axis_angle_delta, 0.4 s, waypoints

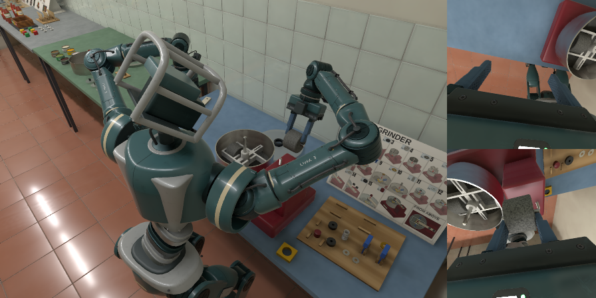R 397 -203 339, -38 5 -92, -16 -99 1, 50. L 360 249 354, -1 0 -100, -18 -98 0, 110. Base. Camera -360 -504 952, 59 48 -65, 60 -80 -4

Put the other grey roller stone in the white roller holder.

right position: -1.8 9.7 -1.4; rotation: 0.25 -0.09 -0.96 1.6; gripper: 4.0
left position: -0.1 0.0 0.0; rotation: -0.99 0.12 0.03 0.1
base: 0.0 0.0 0.0
